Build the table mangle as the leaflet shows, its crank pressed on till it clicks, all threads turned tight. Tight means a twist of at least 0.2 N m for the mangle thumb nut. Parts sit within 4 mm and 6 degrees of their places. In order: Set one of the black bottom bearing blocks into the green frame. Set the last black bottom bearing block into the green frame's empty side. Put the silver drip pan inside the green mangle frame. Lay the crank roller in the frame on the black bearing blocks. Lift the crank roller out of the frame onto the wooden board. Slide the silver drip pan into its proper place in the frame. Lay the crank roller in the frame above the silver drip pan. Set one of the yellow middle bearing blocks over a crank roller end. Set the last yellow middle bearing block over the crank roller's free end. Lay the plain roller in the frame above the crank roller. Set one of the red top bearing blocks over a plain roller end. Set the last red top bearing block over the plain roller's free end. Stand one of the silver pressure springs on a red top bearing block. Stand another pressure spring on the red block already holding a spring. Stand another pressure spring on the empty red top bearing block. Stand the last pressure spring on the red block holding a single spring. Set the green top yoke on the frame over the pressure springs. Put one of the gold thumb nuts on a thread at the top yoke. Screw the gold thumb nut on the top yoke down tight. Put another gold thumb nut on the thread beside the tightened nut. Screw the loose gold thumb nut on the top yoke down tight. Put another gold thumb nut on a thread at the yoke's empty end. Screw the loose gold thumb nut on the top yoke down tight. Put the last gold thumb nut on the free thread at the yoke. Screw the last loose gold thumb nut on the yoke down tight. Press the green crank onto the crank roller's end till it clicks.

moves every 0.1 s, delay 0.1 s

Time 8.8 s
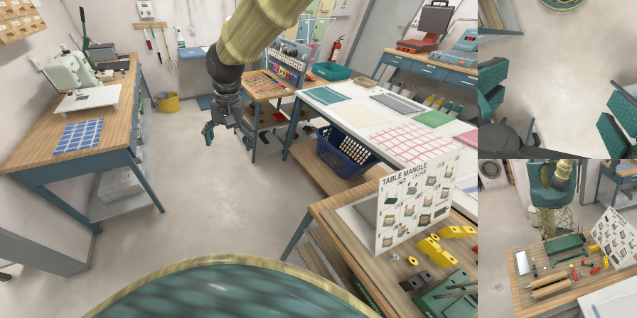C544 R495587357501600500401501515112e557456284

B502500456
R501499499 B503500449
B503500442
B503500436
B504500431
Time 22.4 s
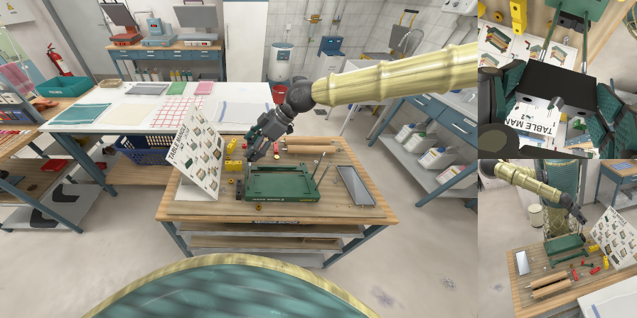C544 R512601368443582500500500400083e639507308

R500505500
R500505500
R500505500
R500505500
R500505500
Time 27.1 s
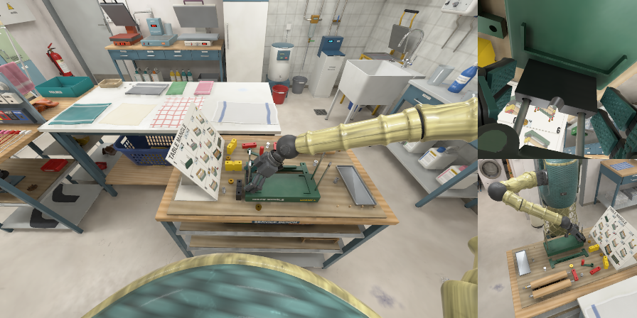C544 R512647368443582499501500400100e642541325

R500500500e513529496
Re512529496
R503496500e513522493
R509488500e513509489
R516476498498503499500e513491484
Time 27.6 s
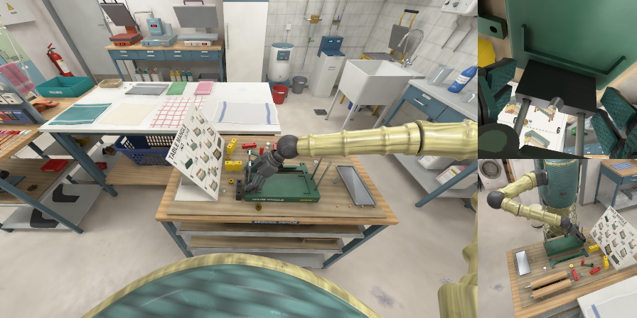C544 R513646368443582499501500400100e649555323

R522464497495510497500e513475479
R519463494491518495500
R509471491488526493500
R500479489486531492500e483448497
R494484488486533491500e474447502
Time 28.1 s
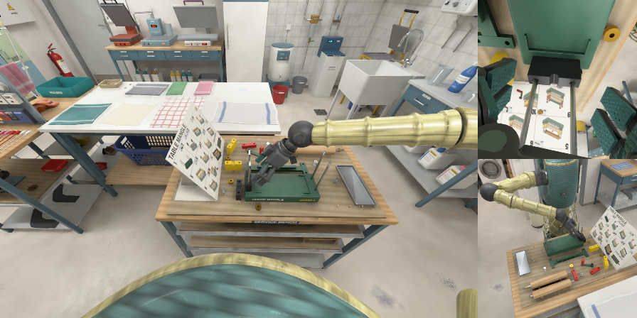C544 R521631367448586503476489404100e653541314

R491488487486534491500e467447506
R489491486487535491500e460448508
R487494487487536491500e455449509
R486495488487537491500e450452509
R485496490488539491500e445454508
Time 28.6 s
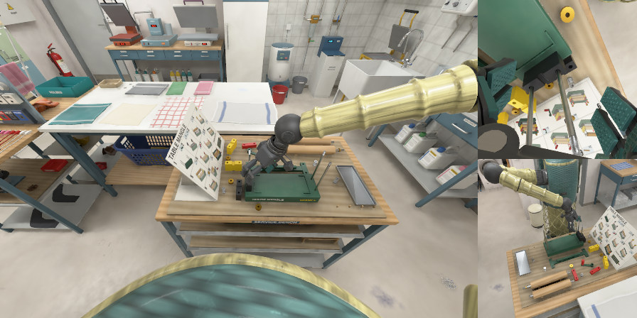C544 R517625359468594508421478443100e635513316

R485498493490541491500e440457508
R484500496491543491500e435459507
R483503499494545491500e427461505
R482506502496547490500e422466504
R483507506499545490500e428478506
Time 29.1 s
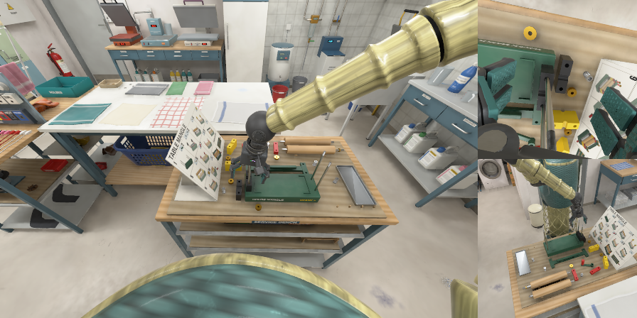C544 R510624356491599508402489519100e602490319

R484508510501542490500e432486506
R485511512502542490500e428489504
R484512513504544489500e421493502
R482514513505545489500e421501503
R483520512505544489500e426510506
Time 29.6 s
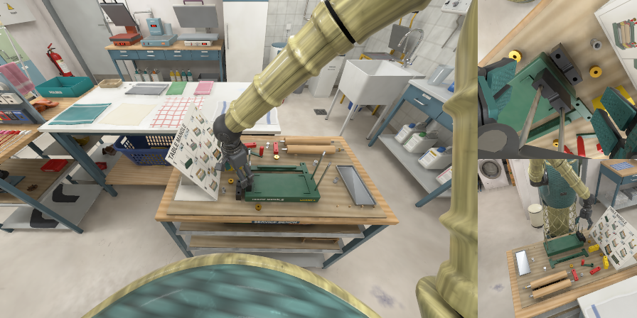C544 R501630361517598507448503585100e562482321

R487524510504537491500
R493524506503524494500
R497517503502512497500
R500507500
R501501500501501500500
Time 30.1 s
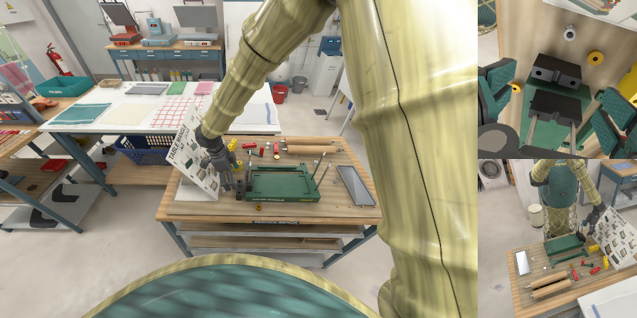C544 R495641365533594499502501600100e534488323

hold
hold
R501508499500499500504
R502516499e499510508
R503523499500499500500e505516515
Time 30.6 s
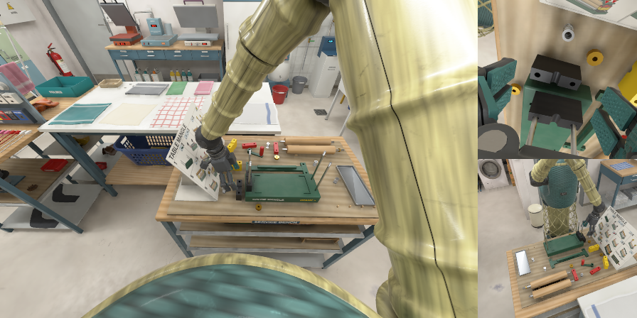C544 R495642365533594499503500600101e533489324

R504525499500499500500e510519518
R505524499e505517515
R504520499500499500500e498513510
R503516500
R502514500
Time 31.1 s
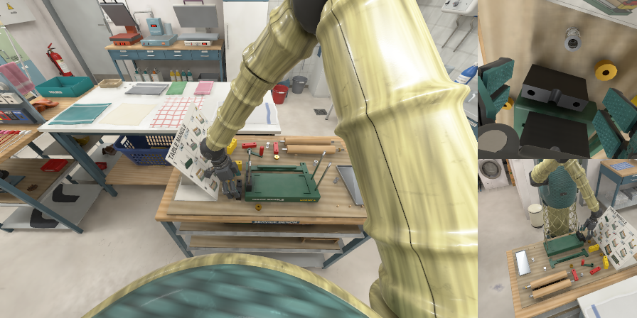C544 R497654365533594500501500600104e534498331

R502508500
hold
R500499499
hold
R500500500500500500460
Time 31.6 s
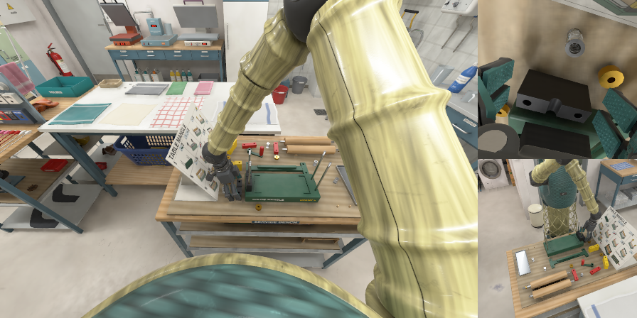C544 R498658365533594500501500600104e532500333

hold
hold
hold
hold
hold
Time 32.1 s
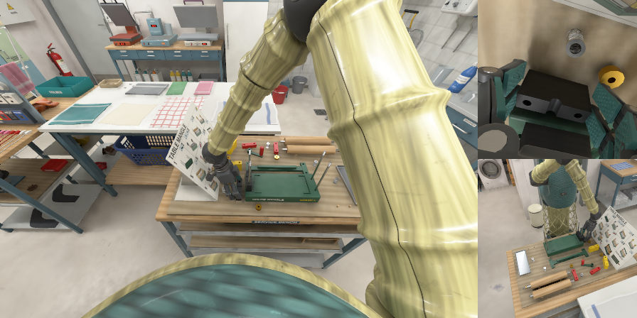C544 R498658365533594500501500600083e532500332

R499489500
R499477500e512486492
R500462499e519478487
R501453499e521473482
R500447500e522470479
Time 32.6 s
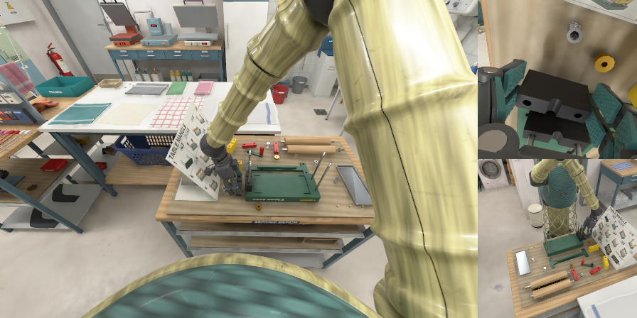C544 R498646365533595500501500600083e537494329

R500446500e522472478
R500446500e522473477
R500446500e521475477
R501446500e520477477
R502446499e521478476
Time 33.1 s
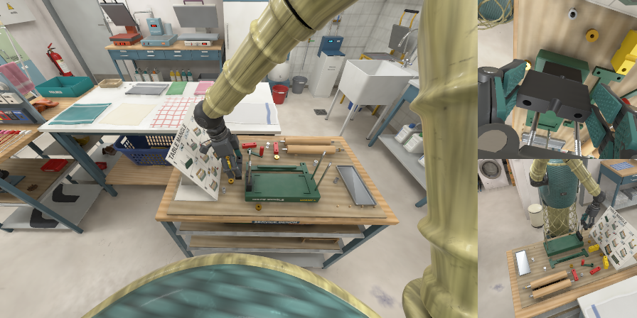C544 R498617365533595500501500600083e549479317

R509448500e524480476
R518451501e528481476
R531461501e533484478
R543473501500499500500e538488480
R550485501e539492483
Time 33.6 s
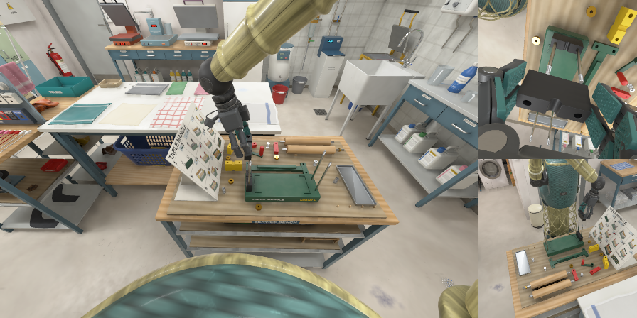C544 R508593365533595500501500600083e564468304

R553493502e538496486
R553498502e537498487
R554500502e536500487
R554500501e536501486
R554499501500499499500e536502485
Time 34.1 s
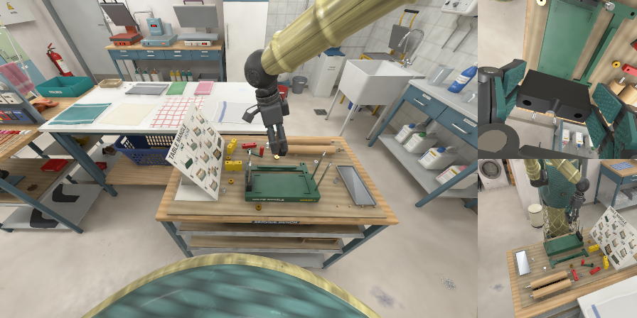C544 R537590367532595500500500600083e586466296

R554499502e535502485
R554499502e534503484
R553499501e533505484
R553500501e532506484
R548505502e528507488
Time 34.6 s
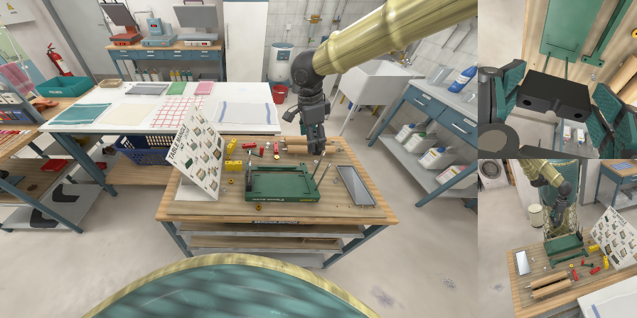C544 R566590368532595500499500600083e606468288

R540511502e522508494
R525516502
R510517501
R501511500
R499503500500499500500
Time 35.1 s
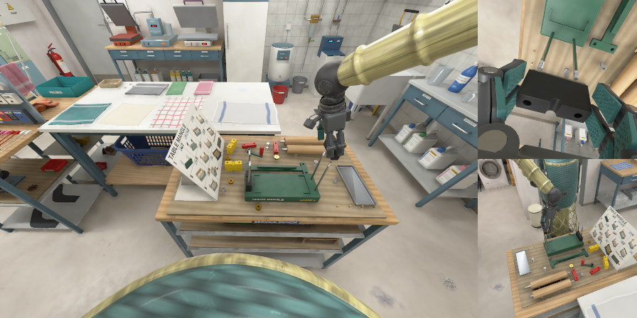C544 R581597369533594500499500600083e616471286

hold
R500500500500500500500
R499500500
hold
hold
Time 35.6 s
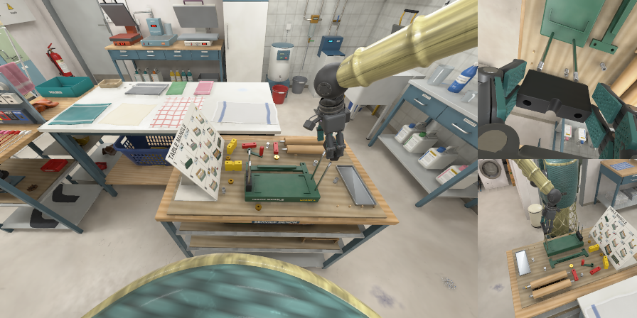C544 R581597369533594500499500600083e616472287

hold
R500501500
R499503500
R499505500
R500505500
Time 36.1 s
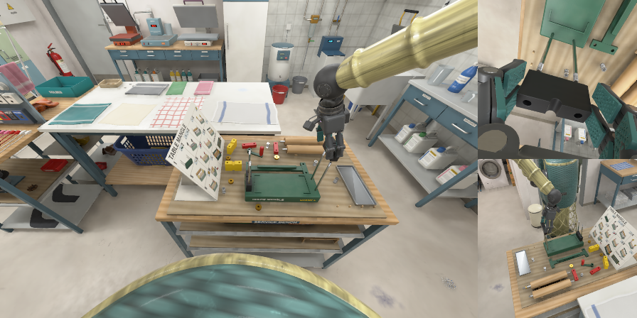C544 R581598369533594501499500600083e616472287

R500505500
R500505499500500501500e504504502
R500505499e505504503
R500505500e502503503
R500505500e499502504
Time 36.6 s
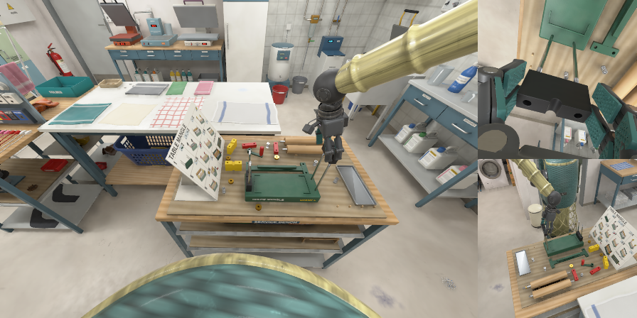C544 R581601369532595500499500600083e616473289

R499505500e499502503
R499505500e499501504
R500506500e499502504
R500506500e499502503
R499505500e499502503
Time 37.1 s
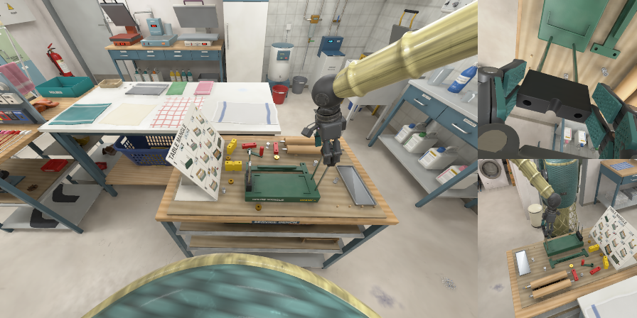C544 R581604369532595500499500600083e616474291

R499504500e499501503
R499505500e499501504
R500505500e499502504
R500505500e499502503
Re499501502
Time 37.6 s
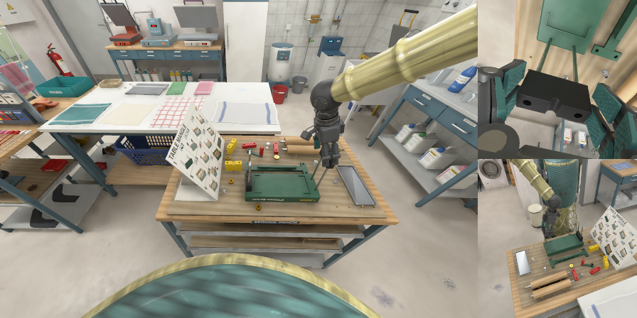C544 R581607369532595500499500600083e616475293

hold
hold
hold
R500510500
R500521500e498508513
R500530500e497512519
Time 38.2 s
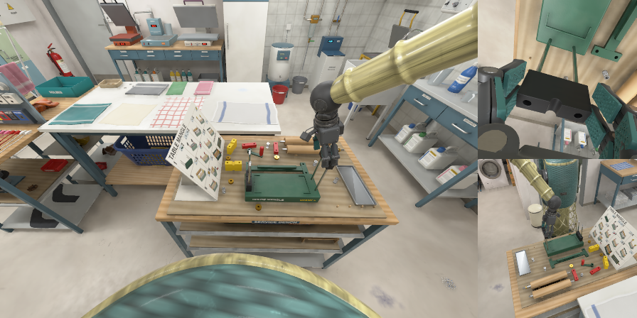C544 R581609370532595501499500600083e615475294

R500535500e495513522
R500538500e493514525
R500538500e493516525
R500538500e493517525
R500536500e492517524
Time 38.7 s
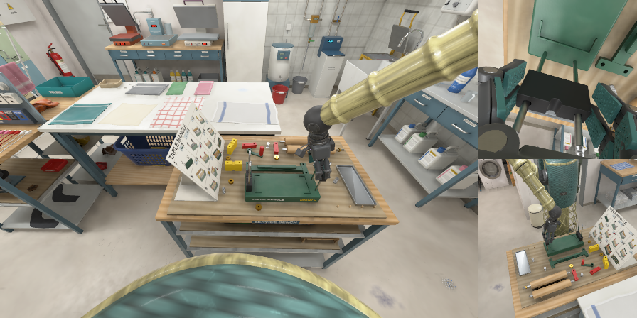C544 R581628369532595500499500600083e612483306

R500531500e493515521
R500525499e494513516
R500518499e496510512
R500512499e498507508
R500505500e498504505
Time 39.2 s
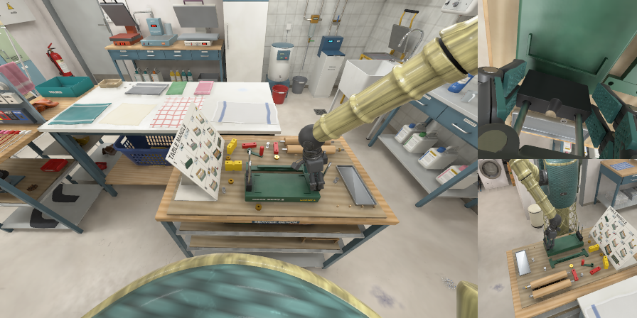C544 R581644369532595500498500600083e608490316

R500502500e499501502
Re500501500
hold
R500500500500501500517
hold
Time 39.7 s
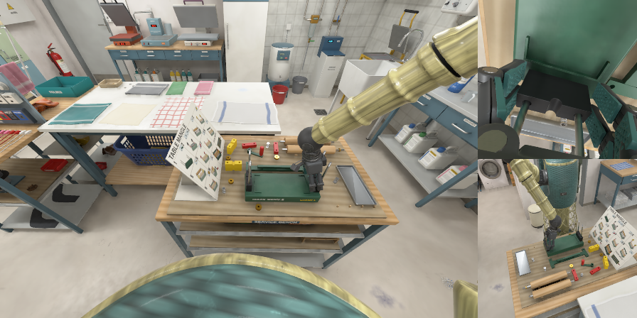C544 R581645369532595501498500600083e608491317

hold
hold
hold
hold
R495490500500500500508
R489480500e498489491
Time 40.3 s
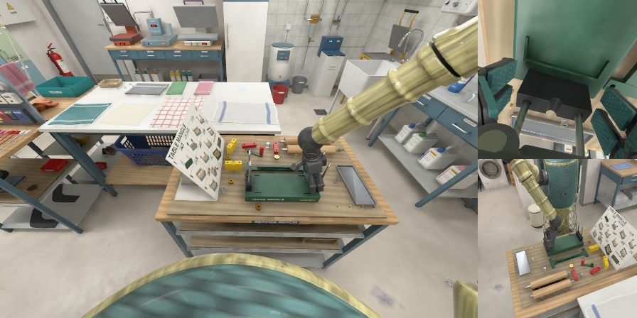C544 R581645369532595500499500600100e608491317

R483468500499498500500e500485485
R481459499498495501500e504482479
R487453498497490502500e514482471
R497450498496485503500e526485464
R512453497495481504500e540493459
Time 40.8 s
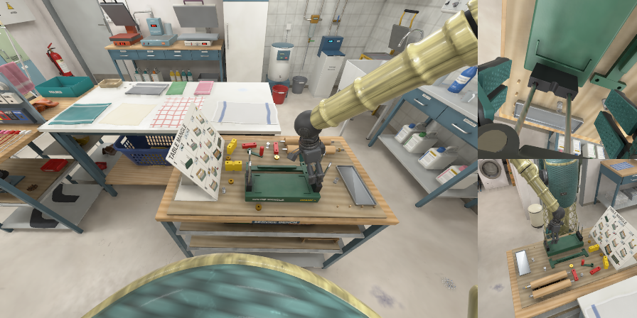C544 R574628369531595501491502600108e610483308

R526457496494478505500e551501455
R537465495494475505500e556509454
R544472495494474505500e557516455
R548482495494473505500e556524459
R550492495494473505500e553530462
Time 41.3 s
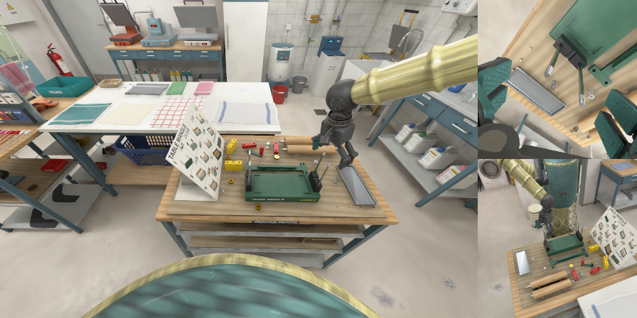C544 R588606367522598502451509587108e636484285

R550506495495472505500e549535468
R548518495496473505500e544538473
R543529495497475504500e536538481
R538536496497477503500e531538486
R535538497498479503500
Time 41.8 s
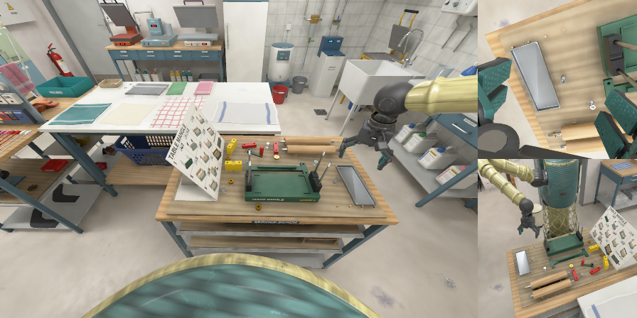C544 R614611365511599502414509551108e662503269

R534539497499480504500
R533540496499479504500e522535489
R532539496499480503500e519534491
R526538496499483502500e514529495
R519535498499487502500e509522500
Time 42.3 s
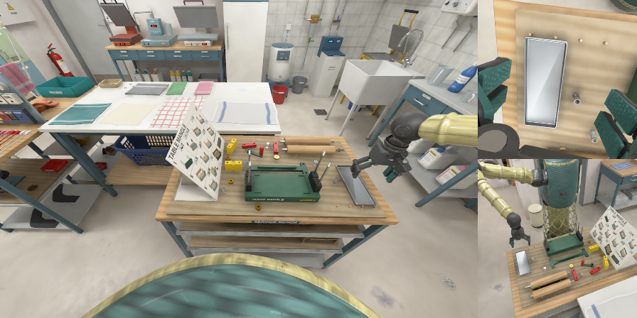C544 R633632364503600501401503514108e675523263

R510528499500492501500e505515504
R503521500500496500500
R500511500
hold
hold
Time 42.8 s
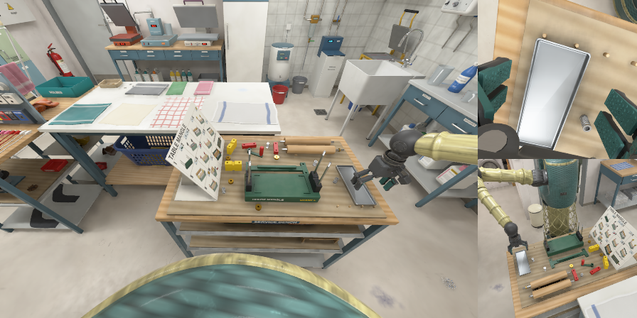C544 R638646363501600500400501500108e678530265

hold
hold
R500508497
R501517494500499500500
R501522496
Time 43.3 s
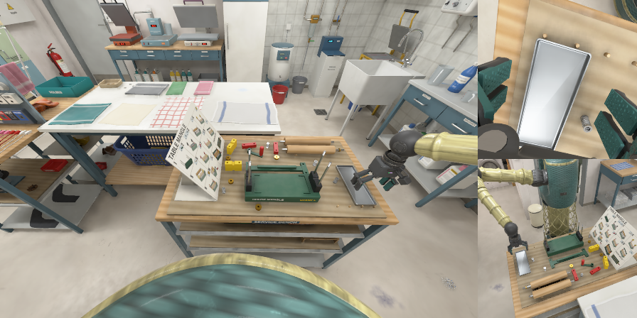C544 R639647363501600500400501500108e678530265

R501522500e501510508
R500522502
R499521502
R499518502
R499515503
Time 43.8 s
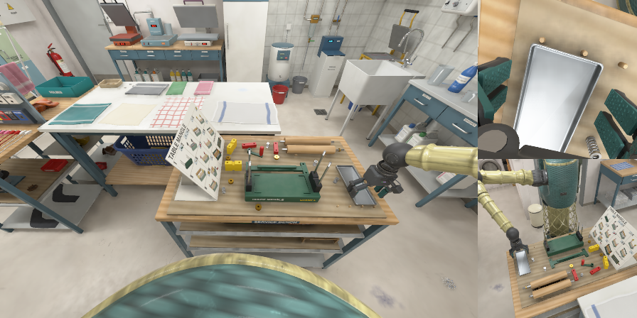C544 R639659362501600500400501499108e677534270

R500508502
hold
hold
hold
R499500500500500500475
